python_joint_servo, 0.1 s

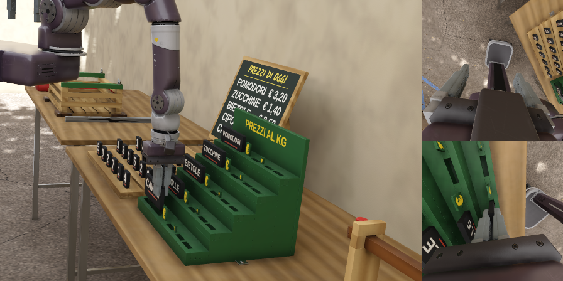R joints 103 63 9 99 2 7 -150, -26 -556 92, 0 0 -100, -70 71 -1, 9. L joints -9 -7 10 124 0 54 9, 316 145 455, 0 0 -100, 0 -100 0, 94. Torso joints 872. Base. Camera -1290 -1151 545, 91 34 -22, 37 -92 9
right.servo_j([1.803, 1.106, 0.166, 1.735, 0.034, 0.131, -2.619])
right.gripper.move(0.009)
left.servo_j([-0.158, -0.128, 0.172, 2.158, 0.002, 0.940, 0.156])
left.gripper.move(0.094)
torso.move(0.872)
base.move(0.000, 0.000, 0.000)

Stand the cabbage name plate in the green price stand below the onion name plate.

right.servo_j([1.804, 1.122, 0.170, 1.723, 0.035, 0.117, -2.619])
right.gripper.move(0.000)
left.servo_j([-0.158, -0.128, 0.172, 2.159, 0.001, 0.940, 0.157])
